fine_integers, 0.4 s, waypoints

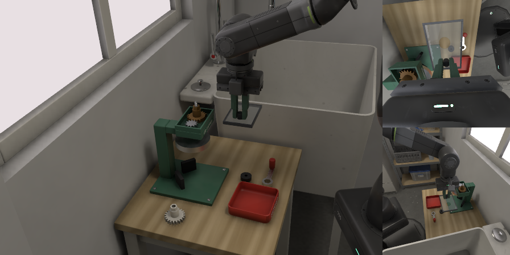R 401 -250 203, 0 0 -100, -91 41 0, 14. Camera 544 699 761, -1 -85 -53, -100 5 -7
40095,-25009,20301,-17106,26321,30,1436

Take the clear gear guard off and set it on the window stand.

38248,-28505,9329,-17047,26429,-36,0
